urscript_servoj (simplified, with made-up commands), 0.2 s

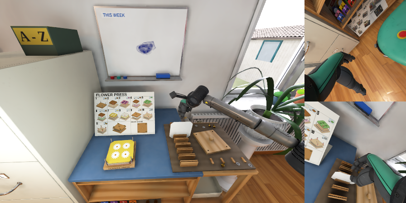R joints 70 44 -64 89 -135 70 -126, 626 -208 1006, 5 8 -100, 98 -17 4, 17, tips 15 31 125, 24 63 125, 7 62 125, -10 41 66, -21 39 60. L joints -15 39 -54 57 -44 -21 100, 50 374 457, -34 19 -92, -94 -2 34, 96, tips 15 12 123, 21 -106 124, 4 -106 125, -13 -107 122, -28 -104 102. Torso joints 311. Base. Head -3 26. Camera 119 -5 1392, 87 -5 -50, -6 -100 0
right: servoj([1.2188, 0.7741, -1.1092, 1.5565, -2.3477, 1.2229, -2.1971])
right: rq_move(211)
right: set_thumb([0.015, 0.031, 0.125])
right: set_index([0.024, 0.063, 0.125])
right: set_middle([0.007, 0.062, 0.125])
right: set_ring([-0.010, 0.041, 0.066])
right: set_little([-0.021, 0.039, 0.060])
left: servoj([-0.2663, 0.6813, -0.9392, 1.0010, -0.7597, -0.3649, 1.7400])
left: rq_move(0)
left: set_thumb([0.015, 0.012, 0.123])
left: set_index([0.021, -0.106, 0.124])
left: set_middle([0.004, -0.106, 0.125])
left: set_ring([-0.013, -0.107, 0.122])
left: set_little([-0.028, -0.104, 0.102])
set_torso([0.311])
set_base([0.000, 0.000, 0.0000])
set_head([-0.0586, 0.4585])

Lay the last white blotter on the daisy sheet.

right: servoj([1.1893, 0.8215, -1.1359, 1.5931, -2.4077, 1.1093, -2.2769])
right: rq_move(210)
set_base([0.000, 0.000, 0.0003])
